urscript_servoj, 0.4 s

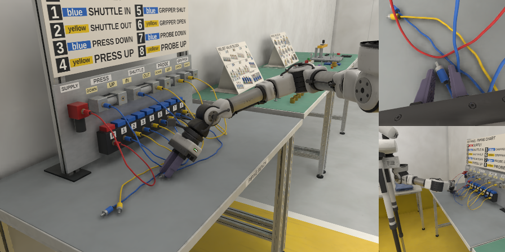R joints 52 85 -105 107 -94 33 -8, 783 149 18, 34 62 -71, 87 -48 0, 25. Torso joints 682. Base. Camera 231 880 488, 50 -80 -33, -85 -53 -3
servoj([0.9112, 1.4812, -1.8336, 1.8714, -1.6394, 0.5687, -0.1344])
rq_move(198)
set_torso([0.682])
set_base([0.000, 0.000, 0.0000])

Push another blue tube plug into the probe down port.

servoj([0.9203, 1.4804, -1.8350, 1.8752, -1.6351, 0.5687, -0.1427])
rq_move(255)
set_base([0.000, 0.000, 0.0001])
